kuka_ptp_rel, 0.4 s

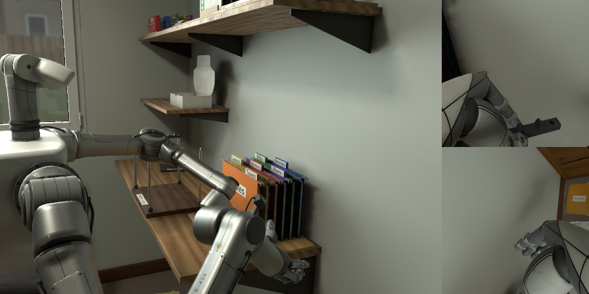R joints -2 54 27 130 -128 77 -37, 539 -405 214, 85 49 -17, 23 -66 -71, 104, tips 9 -10 133, 25 112 135, 7 113 135, -11 113 131. L joints 84 23 -92 75 -132 28 -80, 673 -169 23, -3 -55 -84, -98 16 -7, 0, tips 17 -38 134, 18 -61 135, 7 -47 75, -11 -44 67. Torso joints 741. Base. Camera -26 -978 619, 53 82 -22, 84 -54 2

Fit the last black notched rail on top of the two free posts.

R: PTP_REL {A1 0.02, A2 0.03, A3 0.04, A4 0.13, A5 0.00, A6 0.10, A7 0.09}
L: PTP_REL {A1 0.58, A2 3.14, A3 2.46, A4 6.99, A5 -2.63, A6 5.12, A7 3.83}
L: SET_index({index_x 0.1, index_y 0.6, index_z -1.1})
L: SET_middle({middle_x 0.1, middle_y -0.2, middle_z -4.5})
L: SET_ring({ring_x 0.0, ring_y -1.0, ring_z -2.8})
